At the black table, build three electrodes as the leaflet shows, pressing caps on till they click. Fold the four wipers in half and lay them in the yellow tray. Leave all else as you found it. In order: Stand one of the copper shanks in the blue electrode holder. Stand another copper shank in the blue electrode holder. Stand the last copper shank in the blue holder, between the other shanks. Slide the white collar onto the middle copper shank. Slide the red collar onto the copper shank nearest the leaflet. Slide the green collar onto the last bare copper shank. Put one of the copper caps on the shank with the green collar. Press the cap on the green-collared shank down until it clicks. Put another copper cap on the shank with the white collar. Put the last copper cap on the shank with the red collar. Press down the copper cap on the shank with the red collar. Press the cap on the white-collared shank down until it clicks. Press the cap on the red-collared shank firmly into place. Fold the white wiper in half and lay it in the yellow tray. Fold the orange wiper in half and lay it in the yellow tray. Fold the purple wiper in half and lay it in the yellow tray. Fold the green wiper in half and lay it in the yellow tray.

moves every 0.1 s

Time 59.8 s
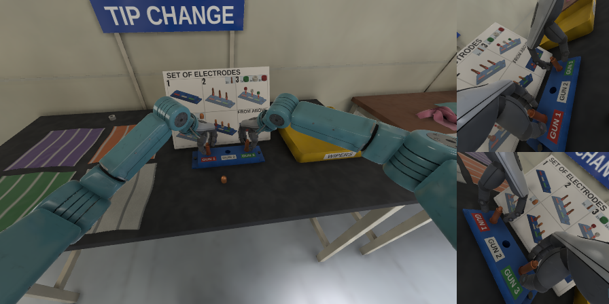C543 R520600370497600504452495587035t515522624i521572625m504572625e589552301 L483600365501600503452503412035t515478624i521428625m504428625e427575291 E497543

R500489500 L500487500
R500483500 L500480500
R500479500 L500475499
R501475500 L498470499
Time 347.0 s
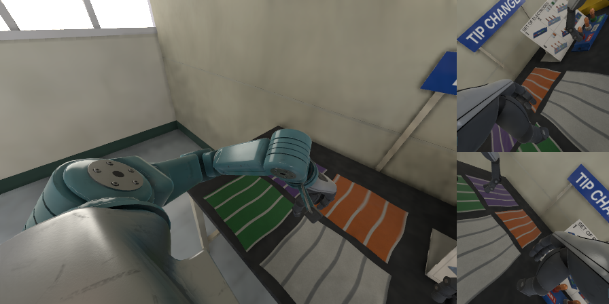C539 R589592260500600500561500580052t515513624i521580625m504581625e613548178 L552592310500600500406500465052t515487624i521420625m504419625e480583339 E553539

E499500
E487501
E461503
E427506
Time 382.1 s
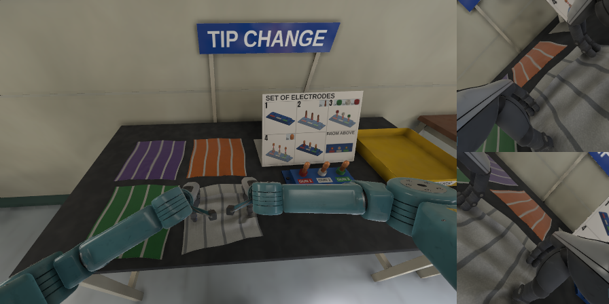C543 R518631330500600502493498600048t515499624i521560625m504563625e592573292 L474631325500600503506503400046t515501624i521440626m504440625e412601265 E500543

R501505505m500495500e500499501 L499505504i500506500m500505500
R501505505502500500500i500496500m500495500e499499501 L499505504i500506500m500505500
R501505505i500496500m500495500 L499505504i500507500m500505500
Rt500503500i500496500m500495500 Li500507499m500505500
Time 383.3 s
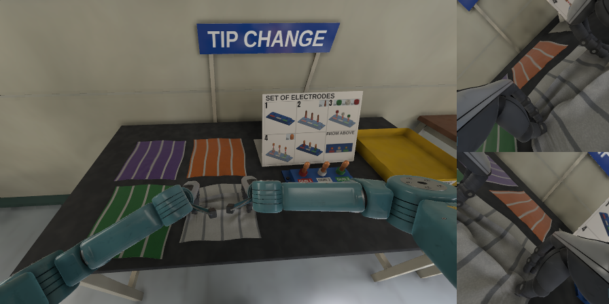C543 R518631331500600502493498600012t514513625i519534617m505545621e592572293 L473631326500600502506502400000t516479624i519467618m505464618e412600266 E500543

Rt504547488i498487492m501486495 Lt503462486
R501506504t500493500i503518509m499504505 Lt503461485i498511492m500501500
Ri502519510m499507507 Lt503460484
R501506503501501500500t501518497i501509505m499507504
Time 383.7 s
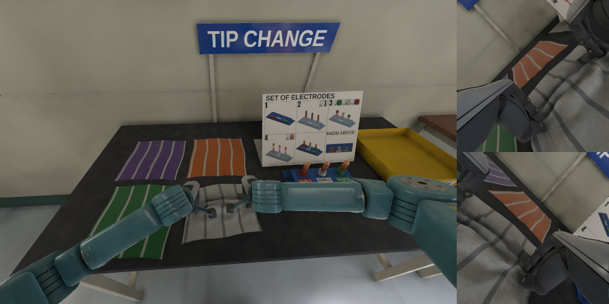C543 R518631332500600503493496600012t515519624i521547624m504545624e592572293 L474631326500600502506502400000t516478624i519466618m505465618e412600266 E500543

Rt503536490i499488494m500497497 Lt504460484
R501506501t505548481i497476485m501490492
Rt505541482i498480488m501490494
R501505503 Lt504460484
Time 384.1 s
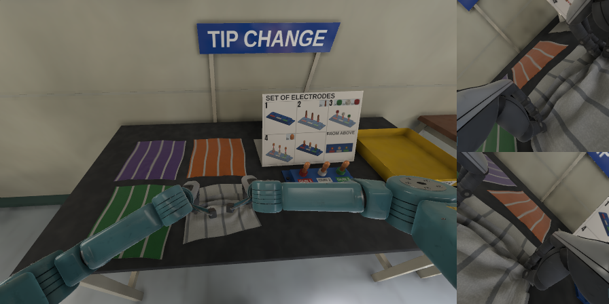C543 R518631332500600503494497600000t514532623i520543623m505543622e592572293 L474631326500600502506502400000t516478624i519466618m505465618e412600266 E500543

Ri497478486m501491495
Rt506539481i497478486m501490495
Rt506539480
Rt507540480
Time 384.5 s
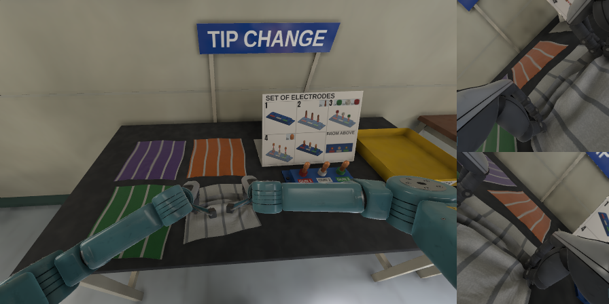C543 R518631332499600504494496600000t513533623i520542623m504543623e592572293 L473631326500600502506502400000t516478624i519466619m505465618e412600266 E500543

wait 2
Rt507540480
L500504502
R500503501 L500504500
R500502500499500500500 L501503499
Rt507540480
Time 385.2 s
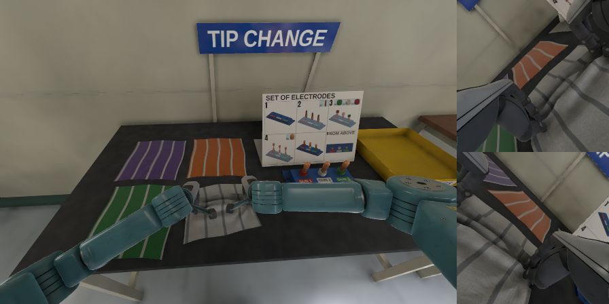C543 R518631331500600503494497600000t513533623i520542622m504543623e592572292 L474631325500600503506503400000t516478624i519465619m505465618e412600265 E500543

L501502500
R500502500
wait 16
R500500500 L501500500
R500498500 L501498500
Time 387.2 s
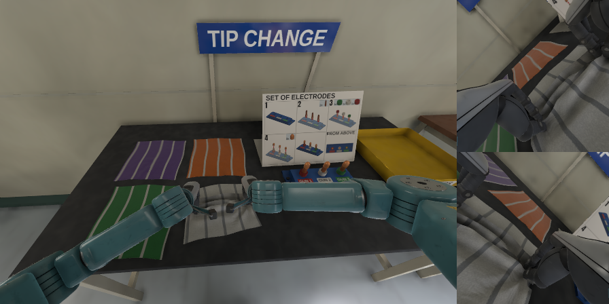C543 R518630331500600503494497600000t513533624i520542622m504544623e592572292 L474630325500600503506503400000t516478624i519465619m505465618e412600265 E500543

R500495501 L500495500
R500492500t507540479 L500493500
R500491500m502488492 L500491500
R500491500 L500491500
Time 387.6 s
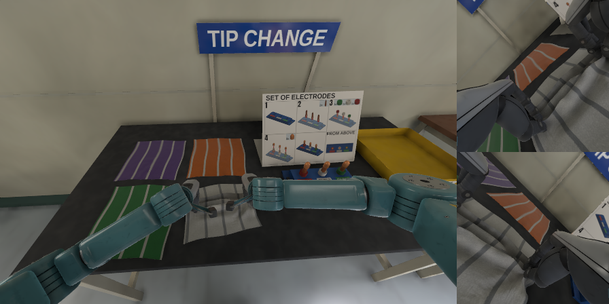C543 R518627331499600503494497600000t513534623i521543623m504545625e592571293 L474627325500600503506503400000t516478624i519465619m505465619e412600266 E500543

R500491500 L500491500e499496507
R500492500 L500492500e500496507
hold
hold
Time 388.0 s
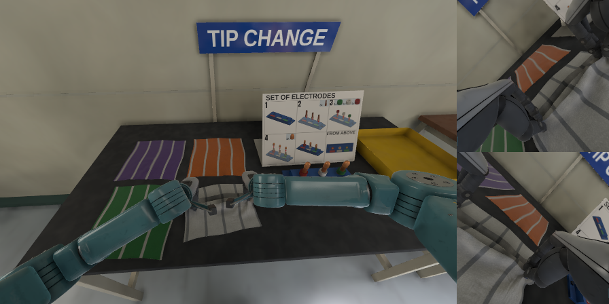C543 R518624331499600503494497600000t513534623i521543623m504545625e593569293 L474625325500600503506503400000t516478624i519465619m505465619e412599268 E500543

R500500500 L500500500
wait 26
R500499501499500500500t507538481i497479486m502488492 L500499501498500500500t503461485i498512492
R501498502497500500500t506529488i498489493m501496496 L500498501496500500500t502467490i500503498m499493503
R501497502494500499500t503508497i500508500m500511500 L500497501494500500500t500484498i501483505m499482505
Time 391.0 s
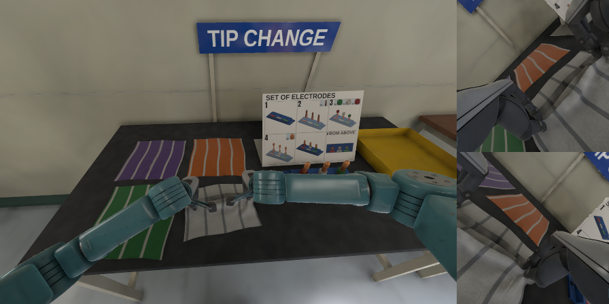C543 R518624331500600500494500600000t513536623i521544623m504547625e593569293 L474624325500600499506499400000t516476624i520463620m505462620e413599269 E500543

R501496503493500499500t502493501i500520503m500515500 L500496501493500500500t499495500i502473506m499471507
R500495503492500500500t502489502i500523502m500519501 L500495501492500499500t499501501i501476504m500477504
R500494503491500500500t502486502i500521501m500516501 L500495502491500499500i501479502m500483502
R500495503492500499500t501494501i500509500m500508501 L500495502491500500500i500490500m500493500
